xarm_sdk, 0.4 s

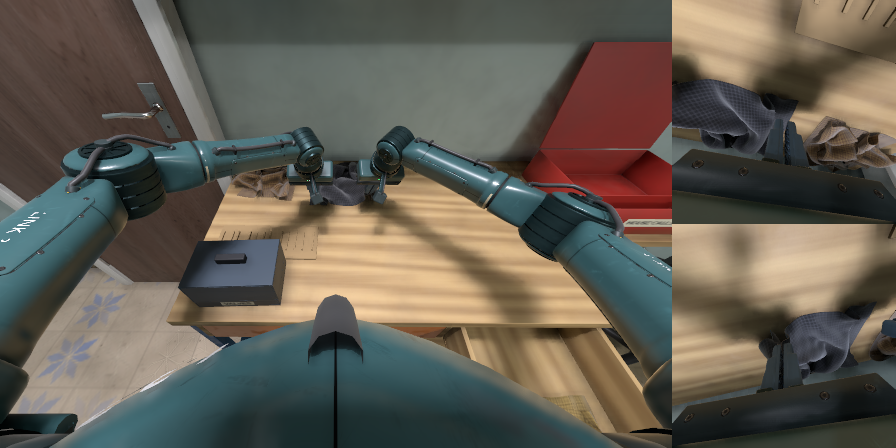R 636 -97 848, 42 12 -90, -10 99 9, 3. L 638 63 844, 42 0 -91, 0 100 0, 5. Base. Head 0 49. Camera 107 0 1296, 66 0 -75, 0 -100 0
right.set_servo_cartesian([635.7, -97.3, 848.3, 174.2, 25.4, -176.9])
right.set_gripper_position(19)
left.set_servo_cartesian([638.4, 63.2, 843.5, 179.9, 25.1, -179.8])
left.set_gripper_position(36)
base.move(0.0, 0.0, 0.0)
head.move(-0.1, 48.8)

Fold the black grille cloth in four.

right.set_servo_cartesian([629.0, -126.7, 847.3, 177.4, 25.1, -178.5])
right.set_gripper_position(0)
left.set_servo_cartesian([633.6, 58.1, 842.0, 179.8, 25.2, -179.8])
left.set_gripper_position(212)
